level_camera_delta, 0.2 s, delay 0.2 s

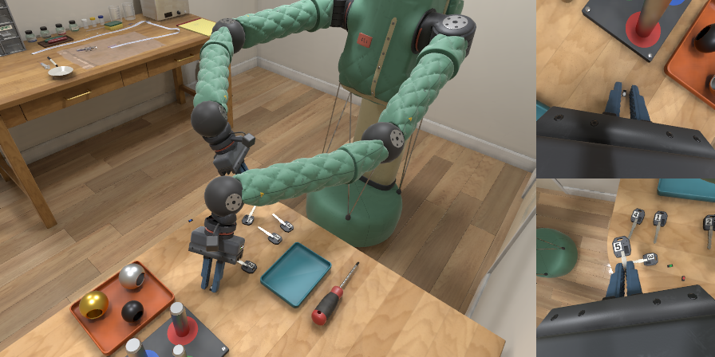R -34 638 726, 47 87 -14, -28 0 -96, 6. L -111 705 455, -16 86 -48, -95 0 32, 15. Camera 726, 2 65 76, 100 -3 0

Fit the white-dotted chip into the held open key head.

R500500500500500500494 L499508500500500500500
